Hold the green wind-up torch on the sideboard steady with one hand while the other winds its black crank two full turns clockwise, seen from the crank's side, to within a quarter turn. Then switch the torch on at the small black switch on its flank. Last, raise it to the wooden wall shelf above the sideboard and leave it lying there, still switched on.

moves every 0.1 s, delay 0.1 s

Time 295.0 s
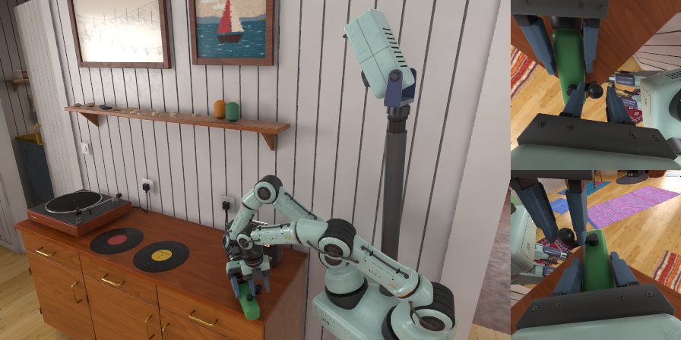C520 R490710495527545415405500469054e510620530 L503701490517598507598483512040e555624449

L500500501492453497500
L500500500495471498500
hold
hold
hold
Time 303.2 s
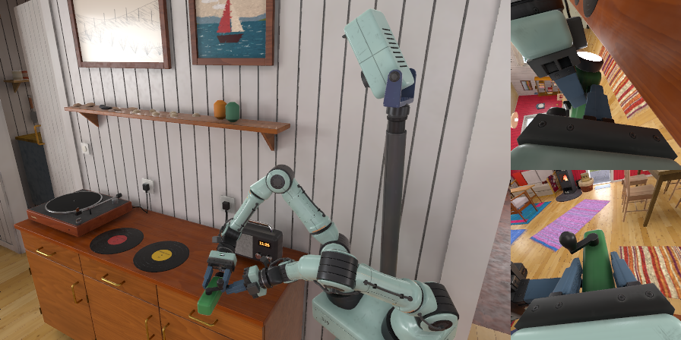C520 R462692481477544413403500525054e521607524 L473697487409541511541591495000e549631423

L514502498
R500498501499501500500 L528502495500500500537
R498490503499504500500 L541498485e510487484
R497479508499507500500 L548493476500500500540e516481477
R494463513500512501500 L550489468500500500539e522477472
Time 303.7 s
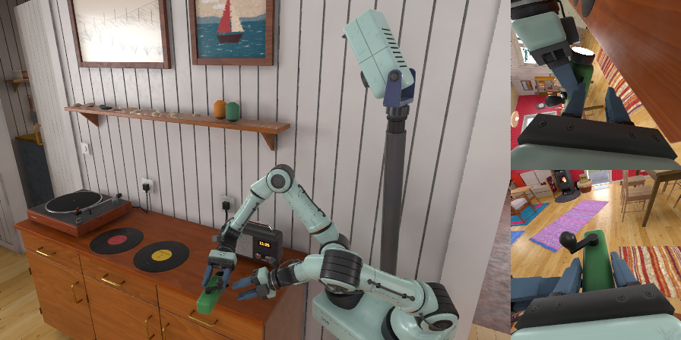C520 R461690482475544414404500528054e521607524 L483697484409541511540591495051e551629421

R493452519499516501500 L548488467500500500540e525475473
R492443523499520502500 L539489471500500500517e523479478
R493440525499521501500 L528491479e518484484
R494438526499522502500 L515495488
R495438528498522501500
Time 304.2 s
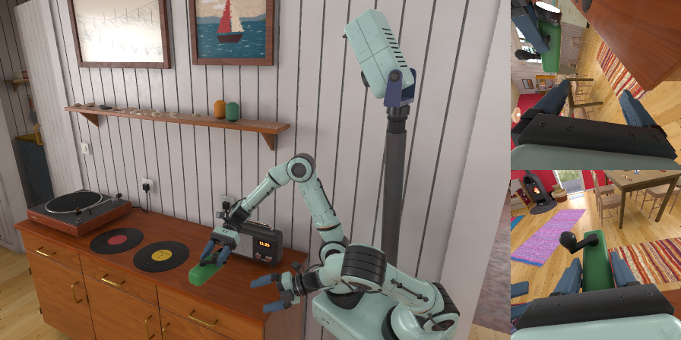C520 R458668491452543423415498552054e539596521 L500693472409541512540591495094e560619410

R498438529498522502500 L502500498
R499439530499521502500
R501439530499521502500
R502439530499521502500
R504439531499521502500
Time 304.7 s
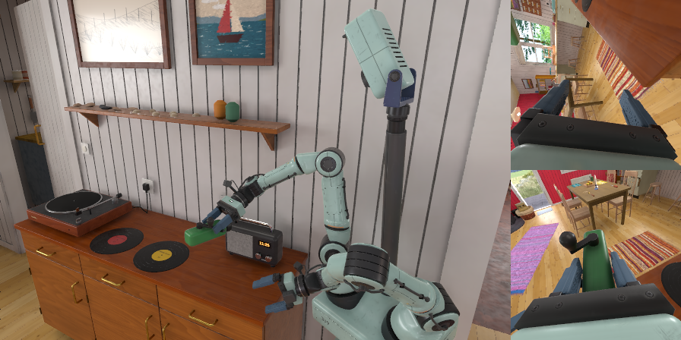C520 R458642504429541443437497577054e562588515 L501692471409541511540591495094e561618409

R506440532499521502500e534499473
R508440533499521502500
R509441533499521502500
R510441533499520502500
R512442534498520502500
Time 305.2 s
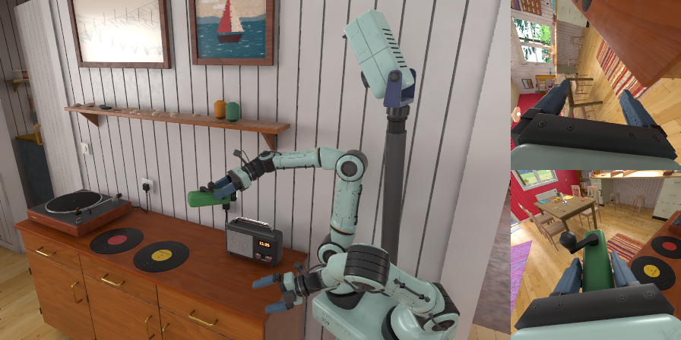C520 R461615518413539468465497593054e577588503 L501692471409541511540591495094e562618409

R513442534498520502500
R515443534499520502500
R516443535499520502500
R518444535499520502500
R519444536499520502500
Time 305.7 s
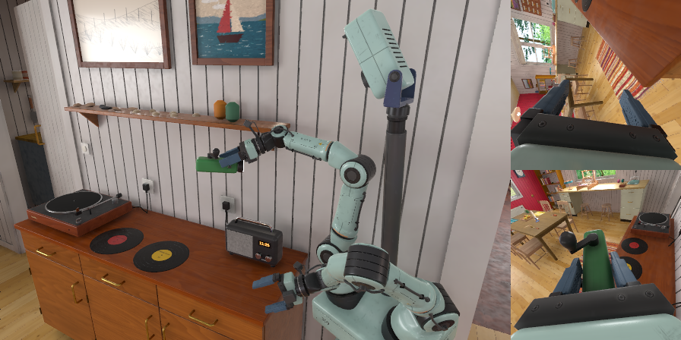C520 R467590533407537496494498600054e579589491 L501692471409541511540591495094e562618409

R520445536499520502500
R522445536499519502500
R523446536500519502500
R523448535500518502500
R522452533500517502500
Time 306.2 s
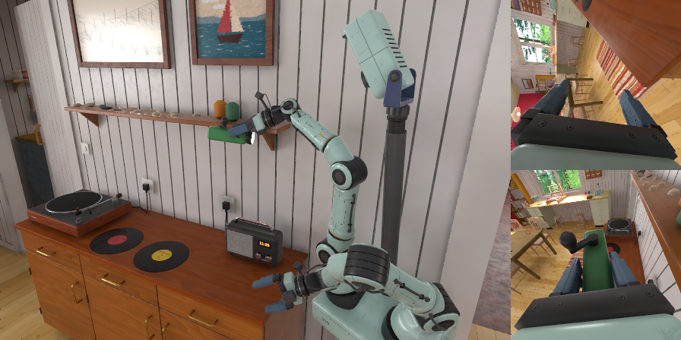C520 R476569548409536520521499598054e570589488 L501692471409541511540591495094e562618409

R518461527500514502500
R514471519500510501500
R508483510
R504492504500502501500
hold
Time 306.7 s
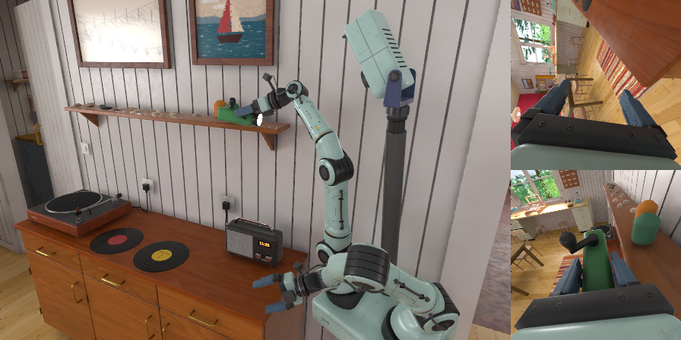C520 R484553559414535538540500592054e562588495 L501692471409541511540591495094e562618409

hold
R500499499501500501500
hold
hold
R505499506500503501500
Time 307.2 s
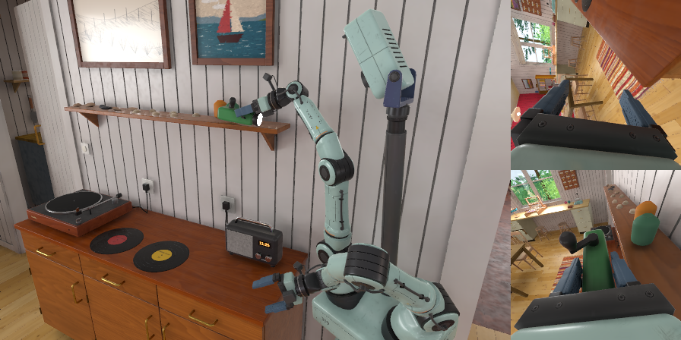C520 R484553559414535538540500591054e562588494 L501692471409541511540591495094e562618409

R511499512500506500500
R519500521500511500500
R524500526500514500500
R527501530500517500500
R528501531500517500500
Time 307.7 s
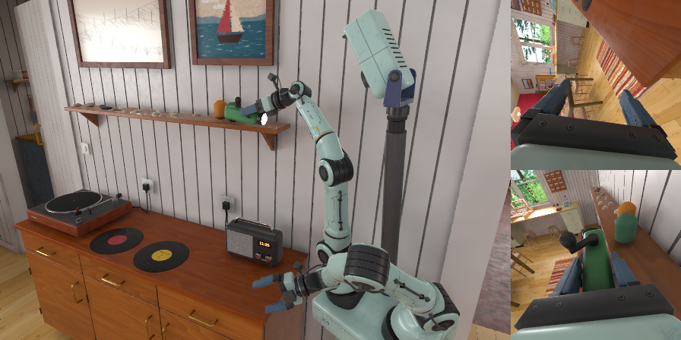C520 R490553566420535549552500585054e562588493 L501692471409541511540591495094e562618409

R529502532500517500500
R529502531500517500500
R528504530499516499500
R524505526498515498500
R517509519497510497500
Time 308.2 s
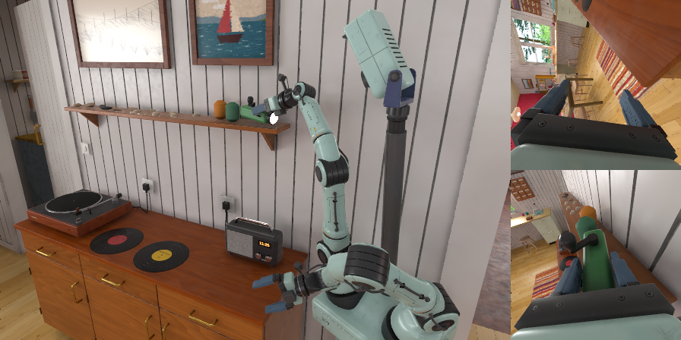C520 R503555580436537567572500569054e559589493 L501692471409541511540591495094e562618409

R509512510497506497500
R504513504496502497500
R501511500497501497500
R500506500498500498500
hold
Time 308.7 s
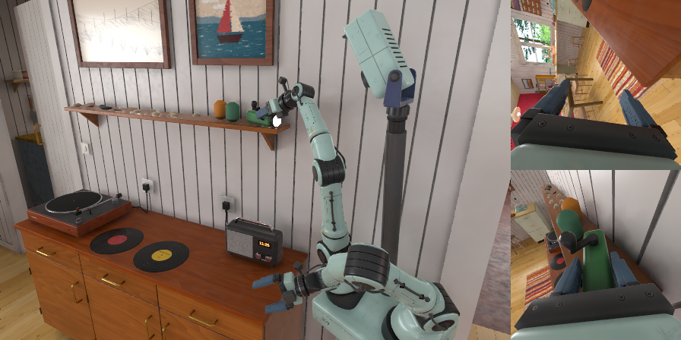C520 R507560583443544570578499563054e556589494 L501692471409541511540591495094e562618409

hold
R499502501500500499510
R499500501500500499508
R499497501500500500500
R500495500500499500505
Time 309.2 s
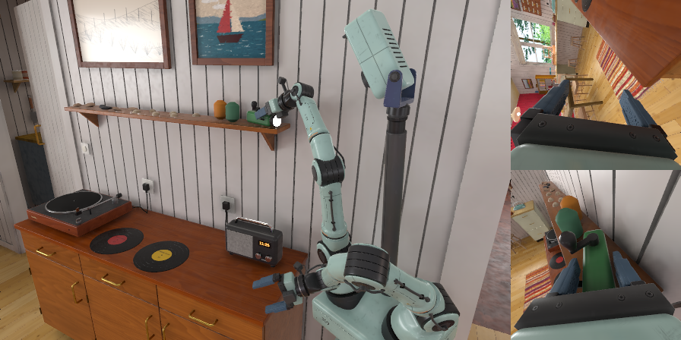C520 R506560584444545570578499563062e556589495 L501692471409541511540591495094e562618409

R504491495500499501500
R510486488501500501506
R517479480502500502500
R521476471504500503507
R514478460504496503500
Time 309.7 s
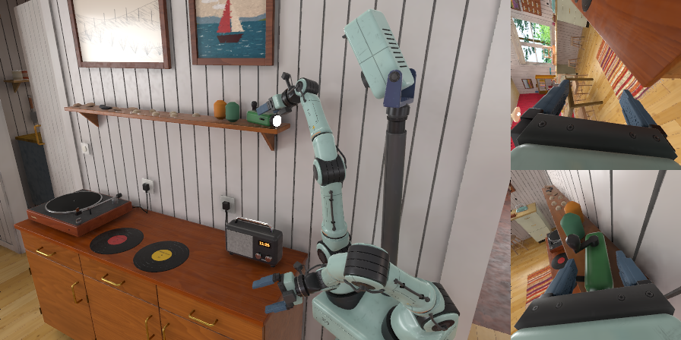C520 R510554579443543570577500563080e557589495 L501692471409541511540591495094e562618409

R503484451504493503506
R489490444503490503500
R481494441502488503506
R478497441502487502500
R479498445502488502500
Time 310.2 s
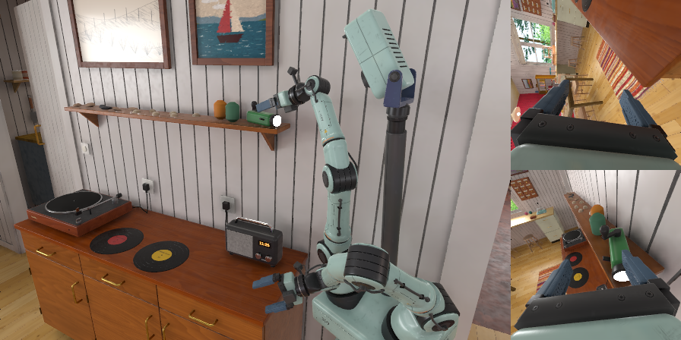C520 R508548556432536564569500573092e562590483 L501692471409541511540591495094e562618409

R484498456501490501500
R488499468501493501500
R493499482
R497500492500498501500
hold
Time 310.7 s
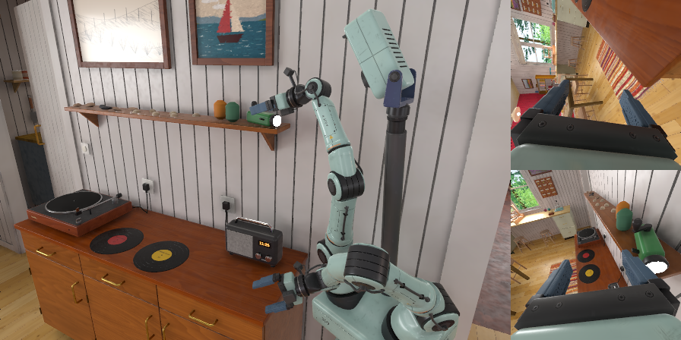C520 R502547541425533557560499580092e565593475 L501692471409541511540591495094e562618409

hold
hold
hold
hold
hold
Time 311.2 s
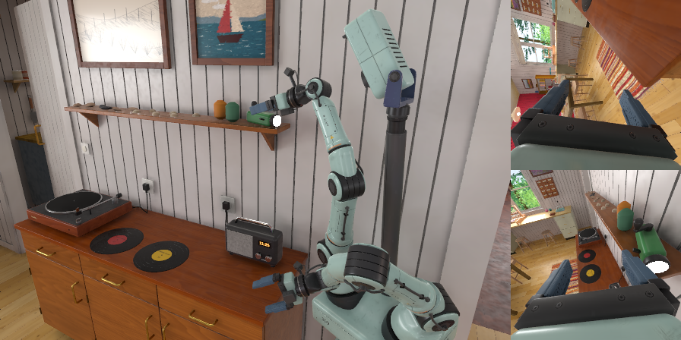C520 R502547540424533556559500580092e565593475 L501692471409541511540591495094e562618409

hold
hold
hold
hold
hold
